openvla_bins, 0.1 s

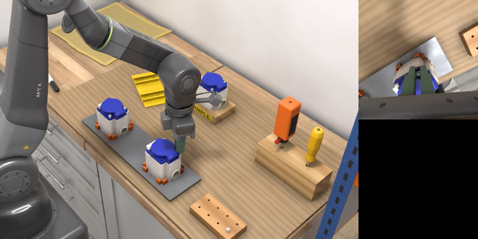R 1 67 1240, -1 74 67, 25 65 -72, 8. Base. Camera 991, 1 -74 -67

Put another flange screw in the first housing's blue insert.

128 128 128 128 128 128 52 128 128 128
